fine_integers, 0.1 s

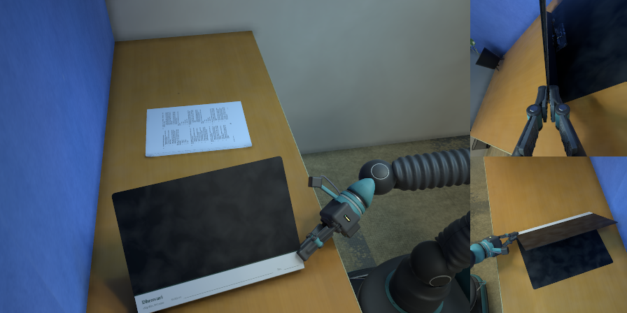R 493 71 793, 81 46 -36, 10 -71 -69, 2. Camera 706 507 1540, -11 -70 -71, -99 16 0
49326,7078,79276,-21081,3402,-11337,218

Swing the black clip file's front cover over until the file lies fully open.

49174,7959,79658,-23039,1749,-12662,0
